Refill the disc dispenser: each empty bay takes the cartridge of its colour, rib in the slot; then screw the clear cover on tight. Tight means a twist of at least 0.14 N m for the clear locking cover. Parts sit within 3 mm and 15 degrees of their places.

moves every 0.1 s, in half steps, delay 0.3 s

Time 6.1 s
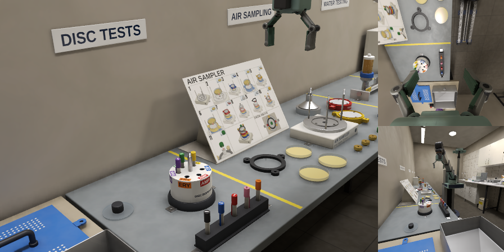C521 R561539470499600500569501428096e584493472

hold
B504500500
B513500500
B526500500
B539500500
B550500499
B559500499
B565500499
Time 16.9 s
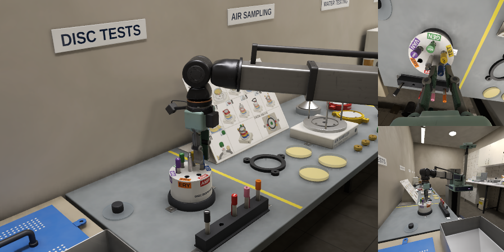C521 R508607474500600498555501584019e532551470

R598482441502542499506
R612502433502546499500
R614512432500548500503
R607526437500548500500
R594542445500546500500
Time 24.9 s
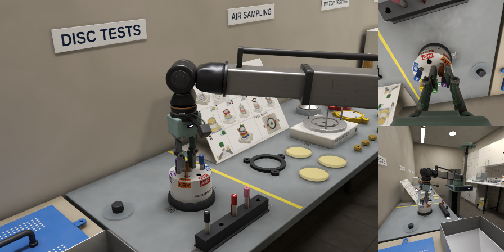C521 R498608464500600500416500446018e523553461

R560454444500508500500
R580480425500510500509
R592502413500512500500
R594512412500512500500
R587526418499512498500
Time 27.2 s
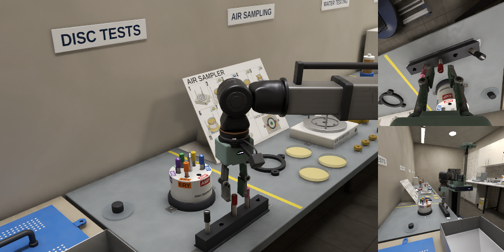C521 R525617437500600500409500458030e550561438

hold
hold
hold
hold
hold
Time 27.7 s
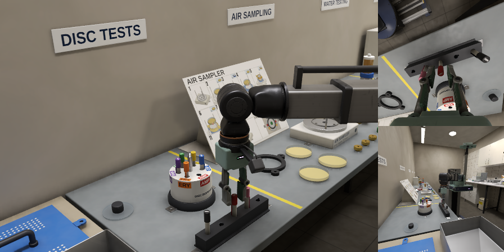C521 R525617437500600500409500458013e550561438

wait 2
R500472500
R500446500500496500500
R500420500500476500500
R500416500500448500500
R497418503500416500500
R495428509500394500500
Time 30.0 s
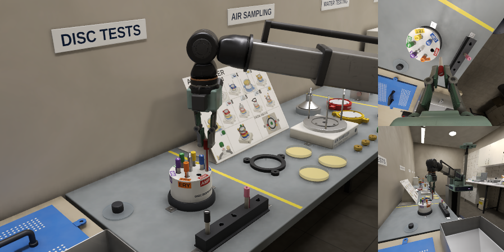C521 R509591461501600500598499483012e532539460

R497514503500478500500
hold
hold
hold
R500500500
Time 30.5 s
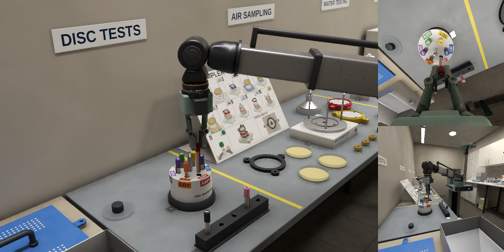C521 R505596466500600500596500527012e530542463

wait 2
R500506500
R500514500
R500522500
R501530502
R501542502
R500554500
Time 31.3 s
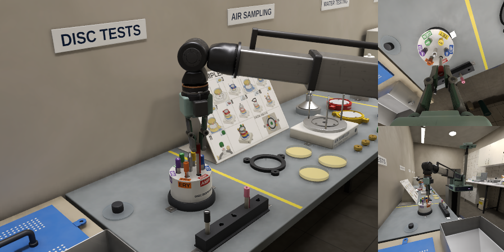C521 R505598466500600500596500527012e530544463

R500554500
R500542500
R500524500
hold
hold
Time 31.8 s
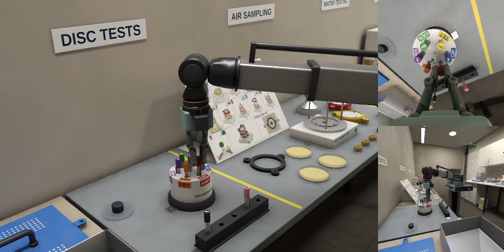C521 R505607466500600500596500527012e530553463

R500504500500500500510
R500504500500500500506
hold
hold
hold
hold
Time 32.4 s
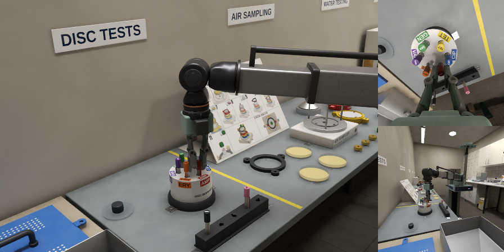C521 R505609466500600500596500527019e530554463

hold
R500472500
R495448498500498500504
R467430495500492500500
R431436490500486500511
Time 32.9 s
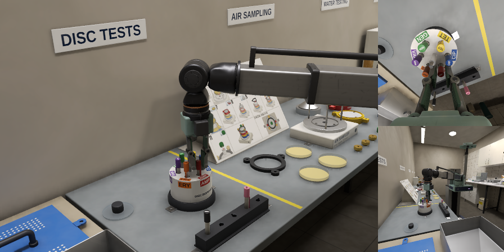C521 R505609466500600500596500527019e530553463

R392458486500478500500
R368484482500474500507
R357500481500470500500
R351508479500468500507
R351508479500468500500
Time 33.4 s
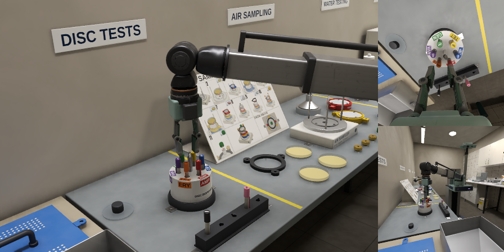C521 R490597464500600500593500538037e515543461

R356516479500470500503
R375538483501472502500
R402564488501474502500
R439590493501478502500
R470602496500482500500
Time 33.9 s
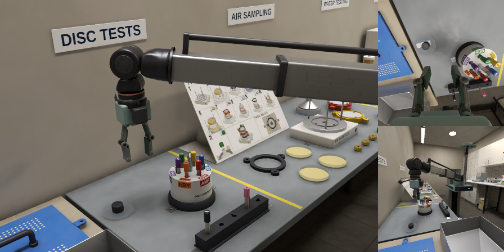C521 R462599460501600500583499556047e483545457

R490596498498488501500
R500582500498490501500
R500552500
R502526499
hold
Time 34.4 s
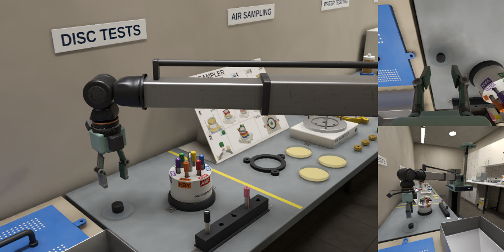C521 R451618458500600500574500567047e476563457

hold
hold
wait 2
R501514502
R499530503
R499546503
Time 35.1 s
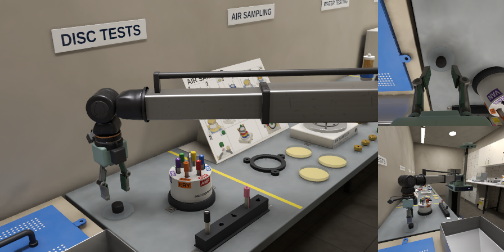C521 R451623458500600500573500569047e476566457

R498552501
R500544500
R500534500
R500520500
hold
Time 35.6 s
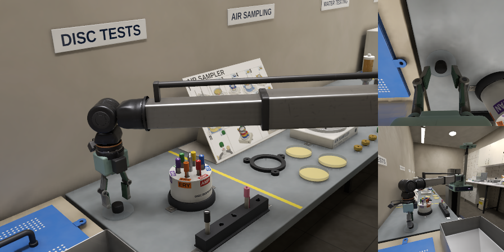C521 R451632459500600500573500569047e476573457

hold
R502500499500500500460
R502500499500500500460
R500500500500500500460
hold
R500500500500500500468
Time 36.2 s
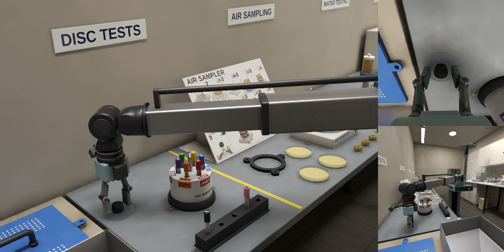C521 R451634459500600500573500569047e476576457

R500500500
hold
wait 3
R500474500
R500446500
R500410500500496500500
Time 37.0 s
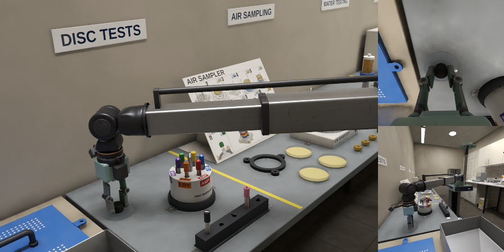C521 R451634459500600500573500569028e476576457

R502388499500492500500
R503370501500486500500
R512362503500480500500
R536370510500474500500
R566386518500472500500
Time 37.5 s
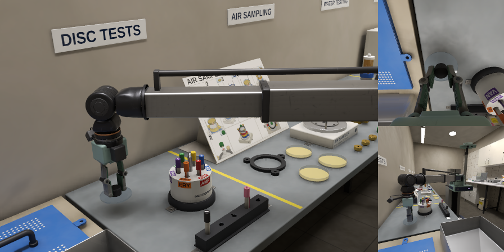C521 R451615459500600500570500572028e476559457

R601422528500472500500
R623456533500474500500
R637484538502476499500
R639496537502476499500
R639500537502478499500
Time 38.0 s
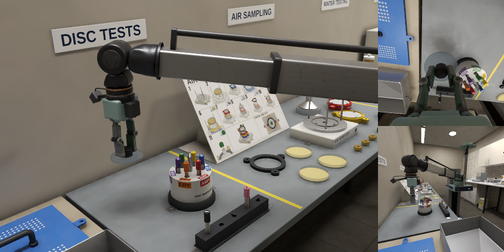C521 R466594463500600500555500584028e491540461

R633504535499478498500
R607516527499482498500
R574526521499486498500
R538524511
hold
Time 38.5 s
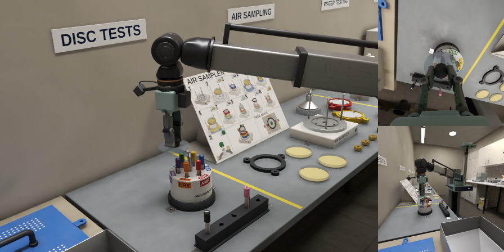C521 R495594470500600500540500592028e520541467

hold
hold
hold
R500500500
hold
hold
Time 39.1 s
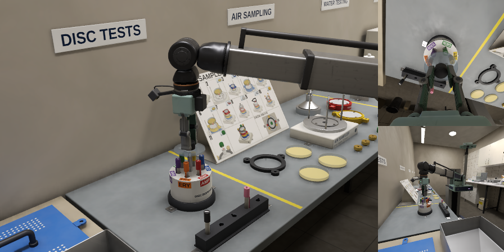C521 R500597472500600500537500593028e524543468

R500506500
R499510498
R499516498
R500518500
R500518500
R500518500
R500512500
hold
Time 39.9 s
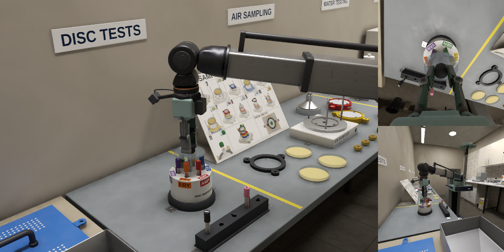C521 R500600472500600500537500593028e524546468

R500504500
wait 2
R500504500500544500500
R500504500500590500500
R500504500500628500500
R500504500500638500500
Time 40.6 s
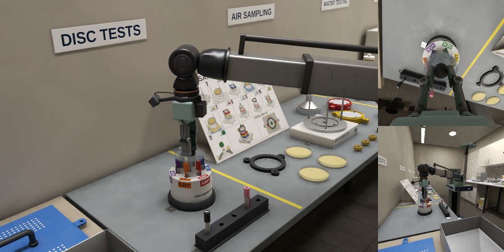C521 R500601472500600500541500591028e524547468

R500504500500640500500
R500504500500640500500
R500504500500642500500
R500504500500642500500
R500504500500642500500
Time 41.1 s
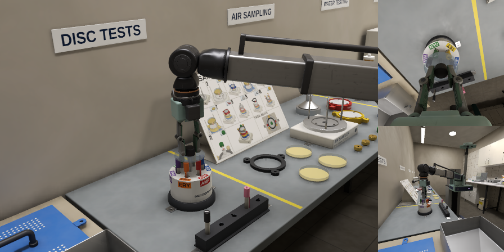C521 R500601472500600500599500517028e524547468

R500504500500640500500
R500504500500640500500
R500504500500640500500
R500504500500642500500
R500504500500642500500
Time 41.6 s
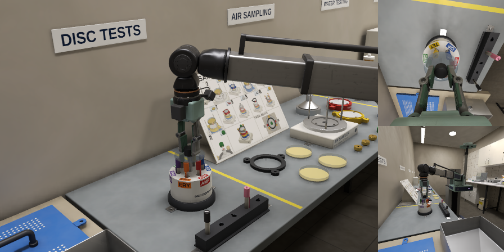C521 R500601472500600500565500424028e524547468

R500504500500640500500
R500504500500640500500
R500504500500640500500
R500504500500642500500
R500504500500642500500
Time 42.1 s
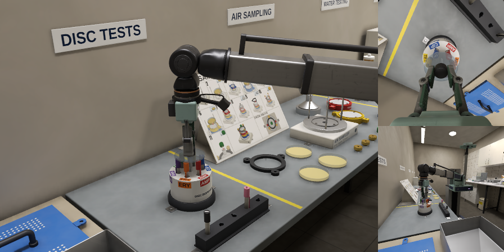C521 R500601472500600500458500409028e524547468

R500504500500640500500
R500504500500640500500
R500504500500640500500
R500504500500642500500
R500504500500642500500
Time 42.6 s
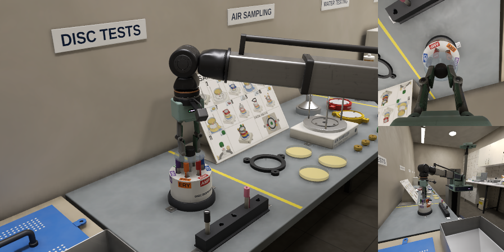C521 R500601472500600500401500490028e524547468

R500504500500640500500
R500504500500640500500
R500504500500640500500
R500504500500634500500
R500504500500602500500
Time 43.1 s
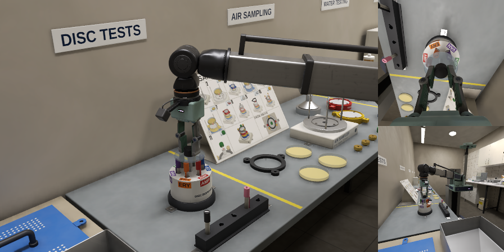C521 R500601472500600500440500580028e524547468

R500504500500564500500
hold
hold
hold
hold
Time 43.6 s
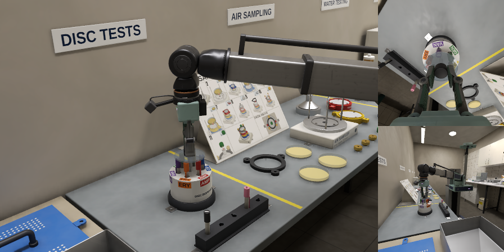C521 R500601472500600500493500600028e524547468

R500504500500502500510
hold
hold
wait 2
R500500500
R500500500500474500500
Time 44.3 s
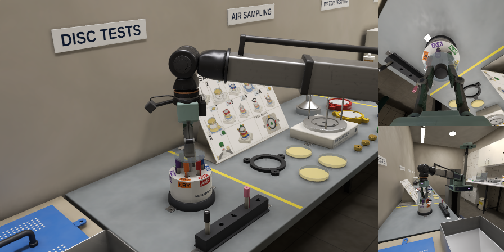C521 R500602472500600500495500600038e524548468

R500500500500428500500
R500500500500388500500
R500500500500366500500
R500500500500358500500
R500500500500356500500
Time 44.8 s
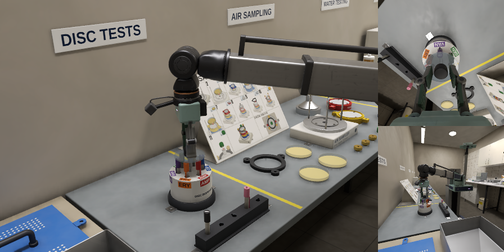C521 R500602472500600500463500593038e524548468

R500500500500356500500
R500500500500358500500
R500500500500358500500
R500500500500358500500
R500500500500356500500
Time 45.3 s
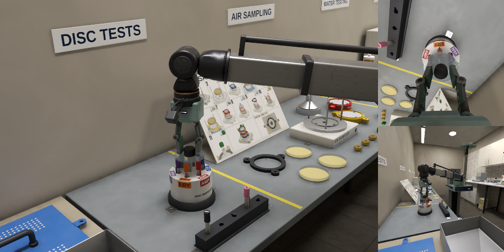C521 R500602472500600500401500514038e524548468

R500500500500356500500
R500500500499356498500
R500500500499358498500
R500500500500358500500
R500500500500358500500
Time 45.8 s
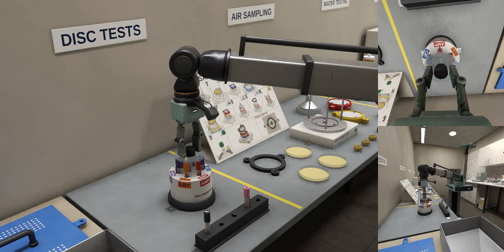C521 R500602472500600500440500420038e525548468

R500498500500356500500
R500498500500356500500
R500500500500358500500
R500500500500358500500
R500500500500358500500
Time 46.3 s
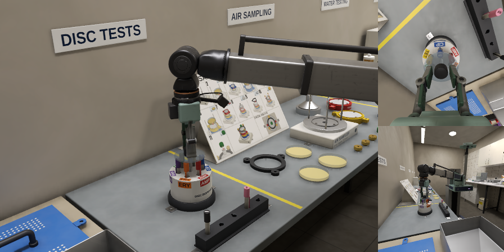C521 R500602472500600500541500409038e524547468

R500500500500356500500
R500500500500382500461
R500500500500428500500
R500500500500470500500
hold
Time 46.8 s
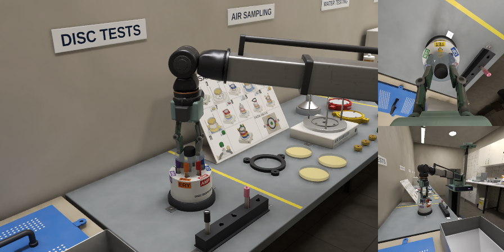C521 R500602472500600500599500488038e524547468

hold
hold
R500500500500526500500
R500500500500570500500
R500500500500610500500
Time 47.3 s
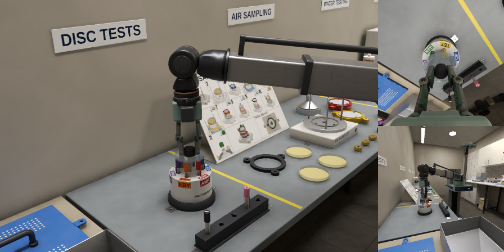C521 R500602472500600500600500501028e524547468

R500500500500632500500
R500500500500640500500
R500500500500642500500
R500500500500642500500
R500500500500640500500
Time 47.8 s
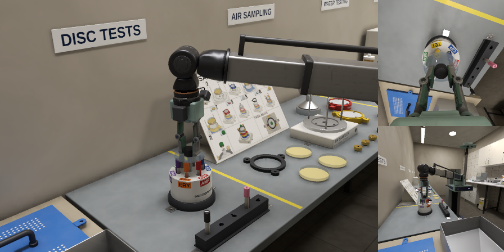C521 R500602472500600500575500434028e524548468

R500500500500640500500
R500500500500640500500
R500500500500642500500
R500500500500642500500
R500500500500642500500
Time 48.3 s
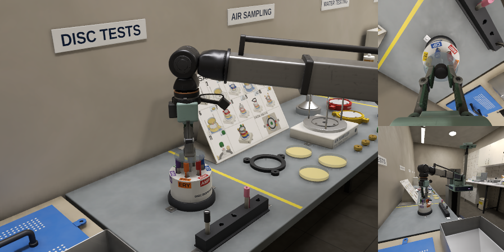C521 R500602472500600500481500402028e524548468

R500500500500642500500
R500500500500642500500
R500500500500640500500
R500500500500640500500
R500500500500640500500
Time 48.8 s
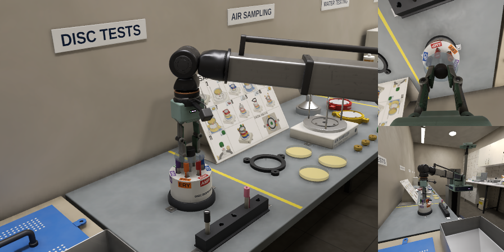C521 R500602472500600500405500468028e525548468

R500500500500642500500
R500500500500642500500
R500500500500642500500
R500500500500640500500
R500500500500620500500
